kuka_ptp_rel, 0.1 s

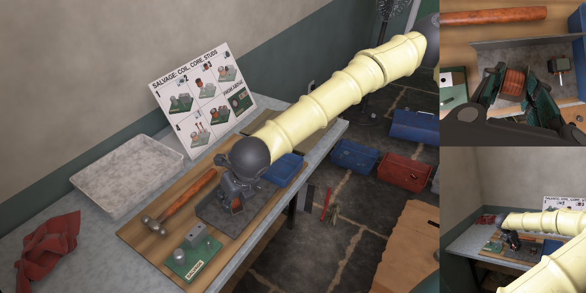R joints 111 22 70 121 78 70 -83, 629 89 78, 38 6 -92, 10 -99 -3, 37. Torso joints 525. Camera 100 297 718, 74 -26 -62, -39 -92 -8

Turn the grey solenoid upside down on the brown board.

PTP_REL {A1 -0.95, A2 0.58, A3 0.93, A4 -2.66, A5 6.12, A6 0.78, A7 0.54}
GRIP(27.6)
